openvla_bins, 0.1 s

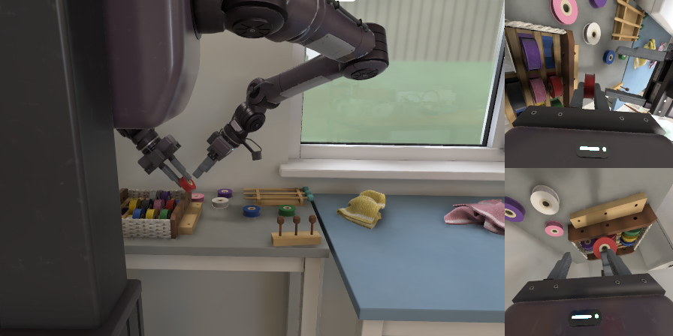R -143 7 1005, -66 70 28, -19 21 -96, 68. L -193 33 981, 65 74 19, 76 -62 -18, 18. Camera 411, 1 -96 -27

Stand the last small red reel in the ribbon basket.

124 124 136 123 141 126 159 120 129 124 128 126 138 1
